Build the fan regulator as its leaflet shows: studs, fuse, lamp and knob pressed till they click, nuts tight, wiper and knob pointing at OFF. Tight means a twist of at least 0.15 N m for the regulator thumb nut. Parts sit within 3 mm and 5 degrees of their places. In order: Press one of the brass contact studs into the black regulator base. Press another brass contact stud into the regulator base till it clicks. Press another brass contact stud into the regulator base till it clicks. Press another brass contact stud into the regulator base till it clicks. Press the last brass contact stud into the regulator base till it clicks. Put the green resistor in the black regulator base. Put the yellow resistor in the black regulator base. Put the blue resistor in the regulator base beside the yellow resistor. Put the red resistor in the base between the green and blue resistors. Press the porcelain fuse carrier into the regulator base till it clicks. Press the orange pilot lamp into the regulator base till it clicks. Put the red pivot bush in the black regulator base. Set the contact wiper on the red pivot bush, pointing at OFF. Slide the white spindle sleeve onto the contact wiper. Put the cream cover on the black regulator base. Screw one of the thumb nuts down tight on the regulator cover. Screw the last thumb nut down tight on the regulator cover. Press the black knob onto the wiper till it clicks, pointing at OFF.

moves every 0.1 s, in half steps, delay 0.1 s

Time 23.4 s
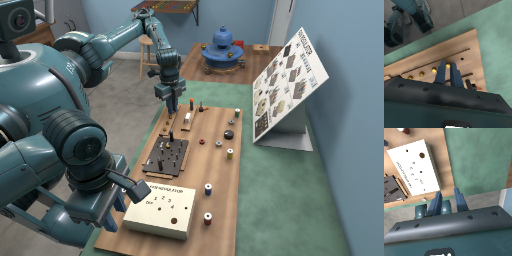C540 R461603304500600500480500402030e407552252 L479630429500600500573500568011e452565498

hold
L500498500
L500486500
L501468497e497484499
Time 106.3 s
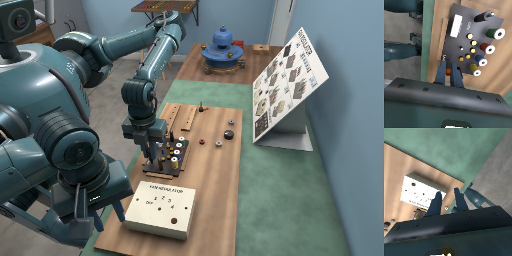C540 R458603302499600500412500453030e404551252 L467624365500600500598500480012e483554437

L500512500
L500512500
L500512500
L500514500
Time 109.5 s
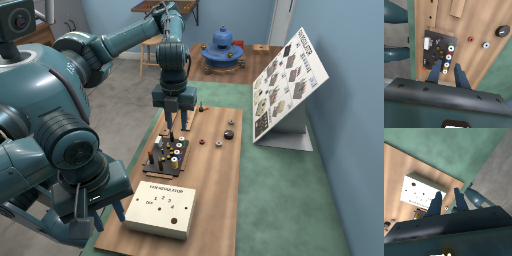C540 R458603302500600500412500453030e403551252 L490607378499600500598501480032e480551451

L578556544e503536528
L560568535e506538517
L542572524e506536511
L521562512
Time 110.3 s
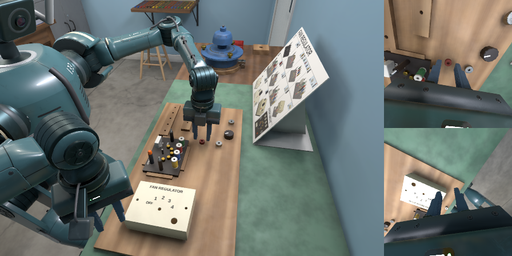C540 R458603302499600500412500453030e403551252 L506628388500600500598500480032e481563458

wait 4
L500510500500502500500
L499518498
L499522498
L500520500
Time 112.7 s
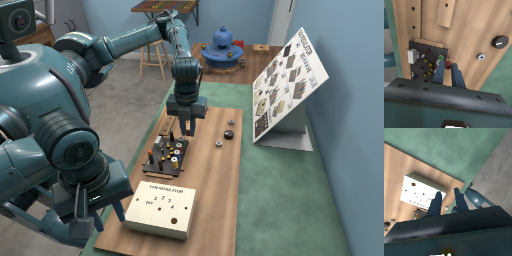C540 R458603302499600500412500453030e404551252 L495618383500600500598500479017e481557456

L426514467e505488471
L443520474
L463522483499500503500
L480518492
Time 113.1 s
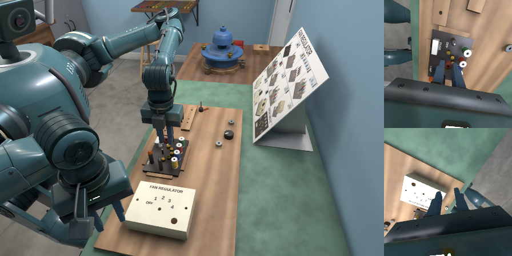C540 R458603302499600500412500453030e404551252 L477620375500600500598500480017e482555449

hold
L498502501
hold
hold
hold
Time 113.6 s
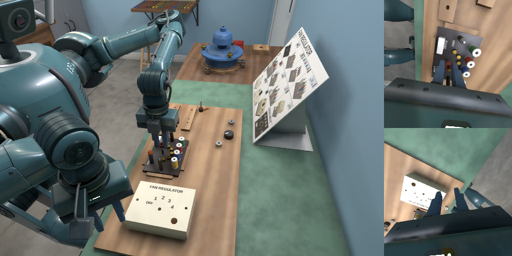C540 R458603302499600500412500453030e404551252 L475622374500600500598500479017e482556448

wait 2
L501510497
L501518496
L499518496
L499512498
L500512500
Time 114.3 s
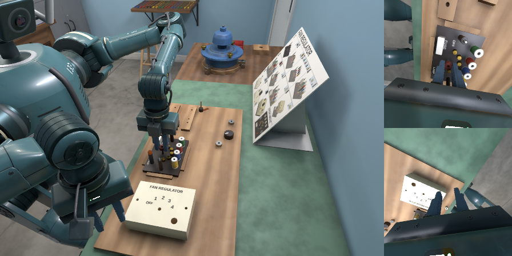C540 R458603302499600500412500453030e404551252 L475625374499600500598501479017e483558447

L500516500
L500518500
L500516500
L500512500
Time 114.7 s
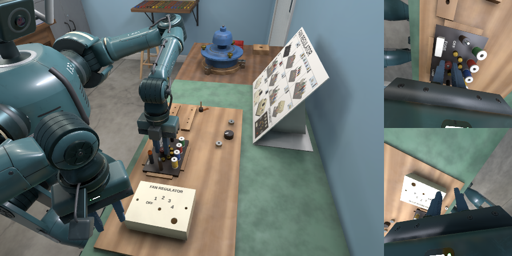C540 R458603302499600500412500453030e404551252 L475628374499600500598501479017e483559447

L500508500
hold
hold
L500502500500500500505
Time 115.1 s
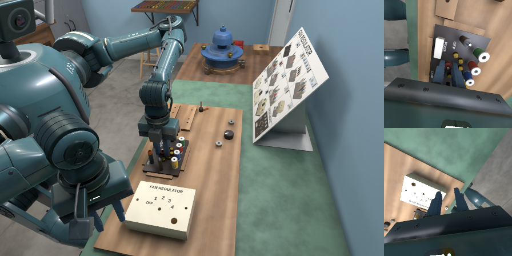C540 R458603302499600500412500453030e404551252 L475630374499600500598500479017e483560447

hold
hold
hold
L500496500
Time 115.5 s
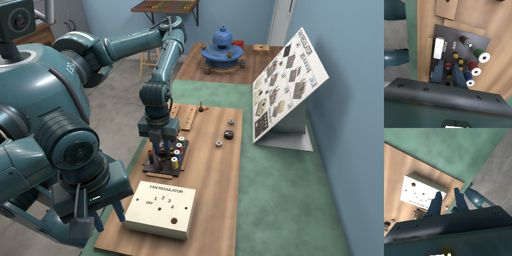C540 R458603302499600500412500453030e404551252 L475630374499600500598500480022e484561447

L500484500
L501468502500500500510
L505448509500504500500
L513434519499510498500e486466528
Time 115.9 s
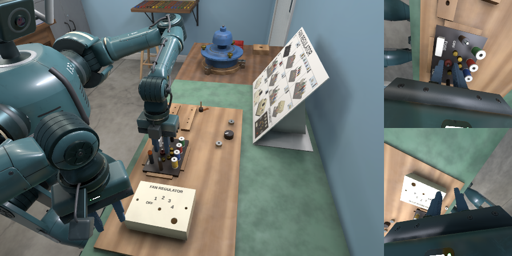C540 R458603302499600500412500453030e404551252 L475626374499600500598501479022e483559447

L526438546499526498500e481476551
L538452570500544500500e477492577
L547472586500552500500
L550484589501554497500
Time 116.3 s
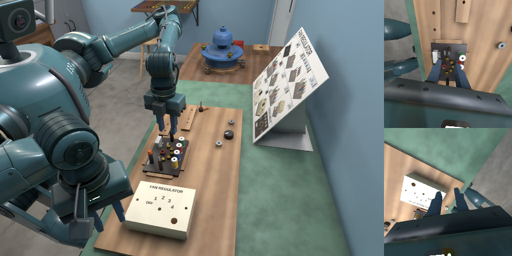C540 R458603302499600500412500453030e403551252 L479615383500600499592500461032e479555458

L548492589501554497500
L548498589501552497500
L549504591501552497500e461516568
L551506591502552499500
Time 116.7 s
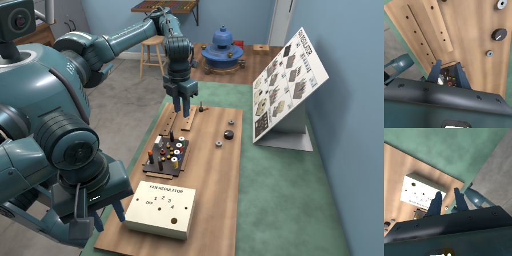C540 R458603302499600500412500453030e403551252 L490612402500600499571500429032e472559476

L550508589502554499500
L548514587501554497500
L543516581501550497500
L538518570502544499500
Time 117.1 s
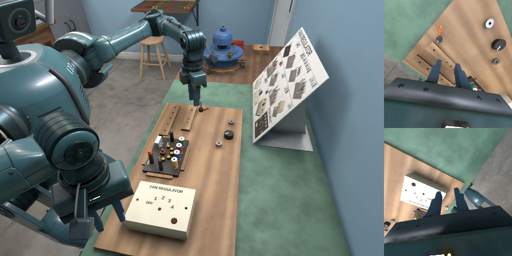C540 R458603302499600500412500453030e403551252 L501614423500600500534500406032e464564487

L529520549500532500500
L517520532500520500500
L508512516
hold
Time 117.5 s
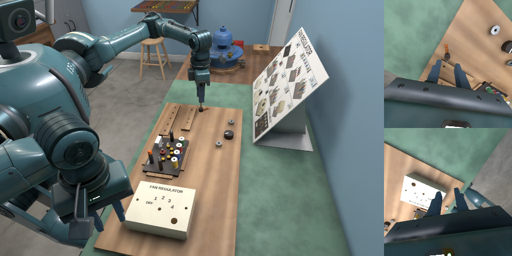C540 R458603302499600500412500453030e403551252 L506618433500600500514500401032e460568492

hold
hold
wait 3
L502514499500502500500
L502530499
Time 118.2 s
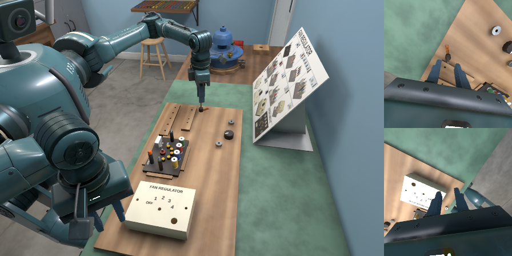C540 R458603302499600500412500453030e404551252 L506619433500600500514500401032e460568492

L500544500500502500500e502510499
L500550500e499508503
L500546500
L500534500
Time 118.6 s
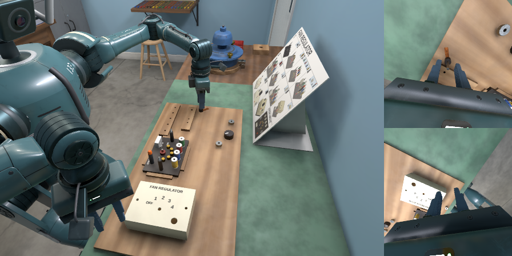C540 R458603302499600500412500453030e404551252 L507627433500600500512500401032e460570492

L499518498
hold
L500500500
L500498500500500500481
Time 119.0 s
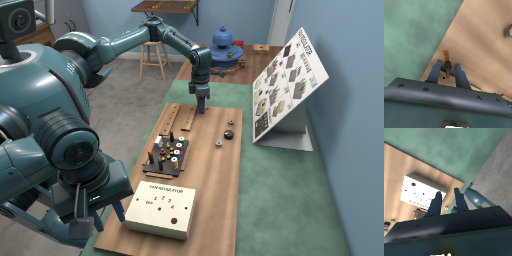C540 R458603302499600500412500453030e404551252 L507632433500600500512500401032e461571492

hold
hold
hold
hold
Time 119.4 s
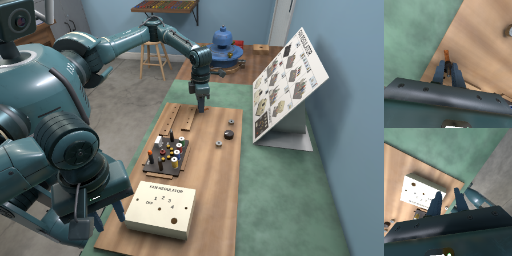C540 R458603302499600500412500453030e404551252 L507632433500600500512500401018e461571492

hold
L500498500
L500486500
L499468498
L490452482500494500500
L479442461500488500500
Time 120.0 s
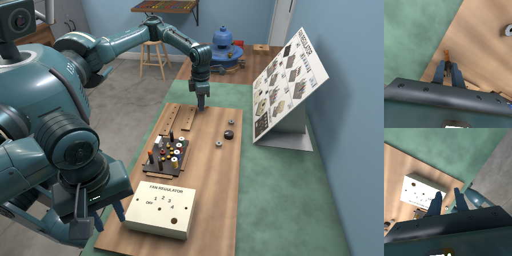C540 R458603302499600500412500453030e404551252 L507628433500600500512500401017e460570492

L465442440500484500500
L456450424500480500500e529470465
L453458414501478502500e536468455
L452464413499478503500e536468448
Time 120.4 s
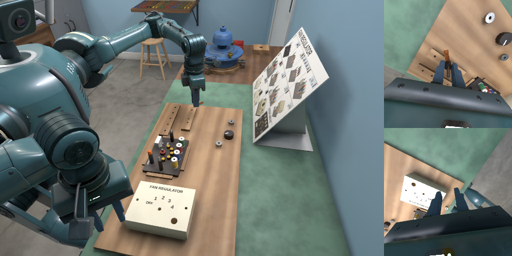C540 R458603302499600500412500453030e404551252 L500617421501600500524500403017e464565488

L450470411498478501500e536470442
L449476409498476501500e536470436
L449482407498476501500
L449492407499476503500
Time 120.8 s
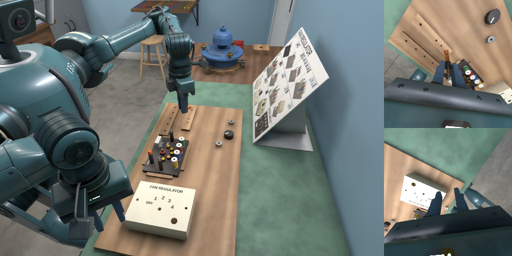C540 R458603302499600500412500453030e404551252 L490610402501600500540500408017e472558475

L449504407501476502500
L450516411501476502500e528484417
L459536425498480501500e522498425
L469552443498484501500e519512441
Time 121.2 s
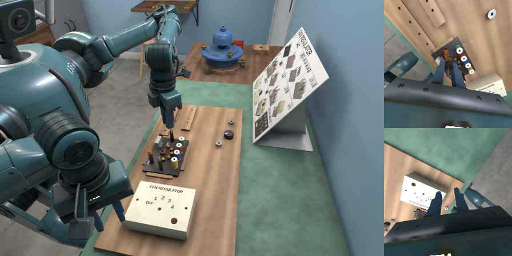C540 R458603302499600500412500453030e404551252 L479610382500600501555501417017e479554457

L481554468498490501500e513518462
L493544485
L499526496
hold
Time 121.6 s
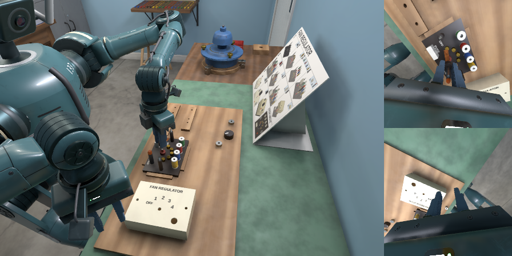C540 R458603302499600500412500453030e404551252 L474620374500600500562500421017e482557448

hold
hold
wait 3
L500506500
L499514498
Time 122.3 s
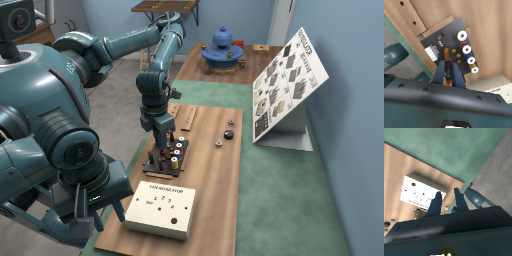C540 R458603302499600500412500453030e404551252 L474622374500600500562499421017e483558448

L499516498
L500512500
L501510502
L500510500
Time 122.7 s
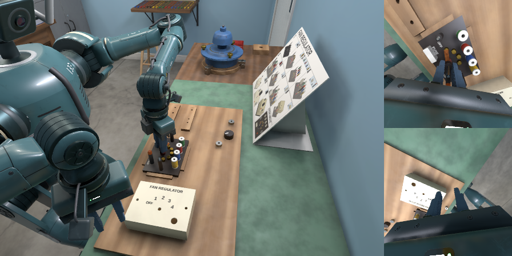C540 R458603302499600500412500453030e404551252 L474625374500600500562500421017e483559448

L500508500
L500506500
L500504500
hold
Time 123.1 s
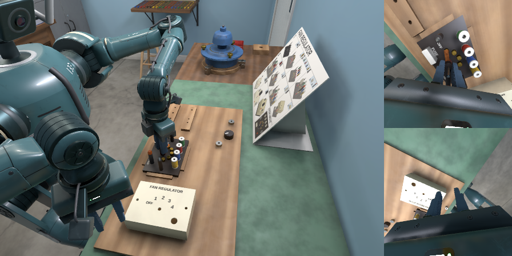C540 R458603302499600500412500453030e404551252 L474627374500600500562500421017e483560448

hold
L500500500500498500510
hold
L500500500500500500500
hold
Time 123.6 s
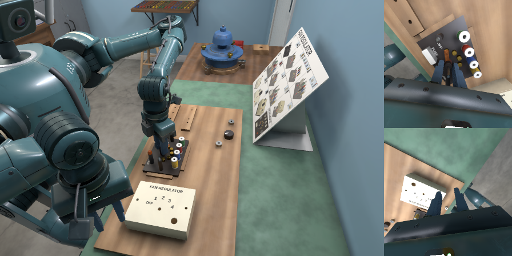C540 R458603302499600500412500453030e404551252 L474627374500600500562500422026e483560448

hold
hold
R501500502500500500497
R497494511
R495490525 L500498500
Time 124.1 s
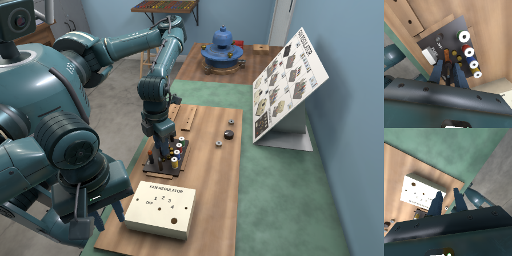C540 R458603303499600500412500453028e404551252 L474627374500600500562500422027e483560448

R490502547 L500484500
R486518568e534474520 L500466500500500500503
R483534582e550472530 L501444502
R483544588e560474535 L502428506
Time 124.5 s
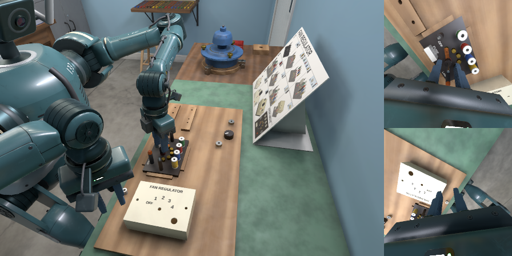C540 R456604312499600500412500453027e409547255 L474623374500600500562500422030e483559448

R482554586e568482541 L505418522
R484560581e574492545 L510418543
R485562570e569498545 L514434569
R488560554e560504541 L515454585
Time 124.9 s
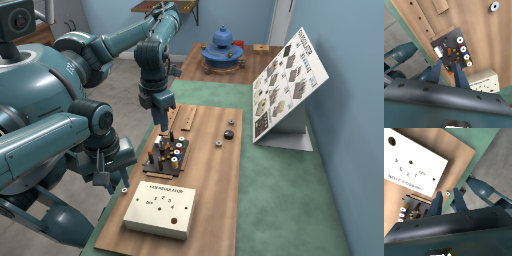C540 R453616332500600499412499453027e423543264 L476605380500600499562499422030e480552454

R492552534e543510528 L516470594
R497538518e526512515 L519480597502500499500
R500520506e512510504 L520488599
Re502502499 L518496599
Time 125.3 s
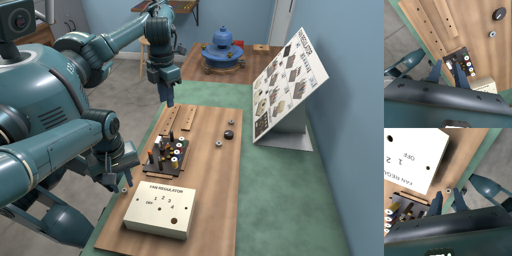C540 R451626338500600500412500453027e433544271 L479599401500600499562499422030e472552473

R500500500 L519502601
L518506599
L515512590
L512516576e452522545
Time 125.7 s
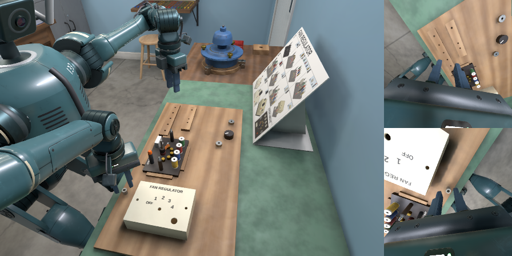C540 R451626338500600500412500453027e434545271 L483599422500600499562499422030e460559490

L510518556
L507516534502500499500
L503512516
hold
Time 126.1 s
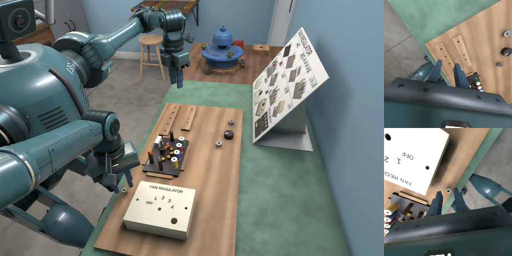C540 R451626338500600500412500453027e434545271 L484603432500600500562500421030e452563498

hold
hold
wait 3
R498512501
R498522501
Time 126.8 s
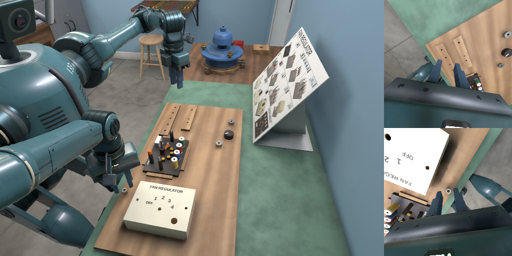C540 R451626338500600500412500453027e434545271 L484603432500600500562500421030e451564498

R498524501
R498522501
hold
R500504500
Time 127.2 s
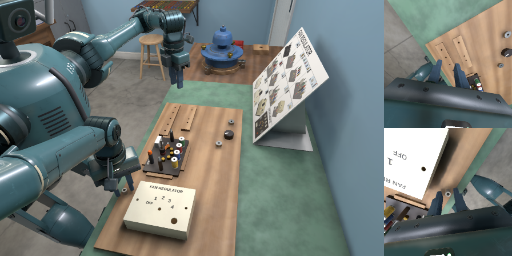C540 R451631338500600500412500453027e436547272 L484603432500600500562500421030e452564498

hold
R500500500502500499483
hold
hold
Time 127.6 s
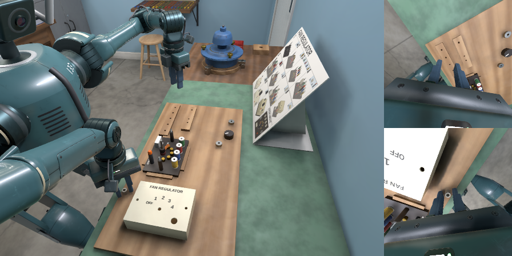C540 R451632338500600500412500453017e436547271 L484603432500600500562500421030e452564498

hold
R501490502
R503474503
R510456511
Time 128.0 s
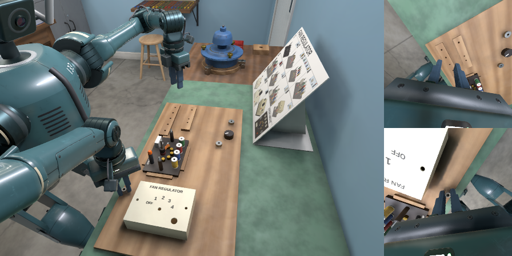C540 R451630339500600501412500453013e435547271 L484603432500600500562500421030e452564498

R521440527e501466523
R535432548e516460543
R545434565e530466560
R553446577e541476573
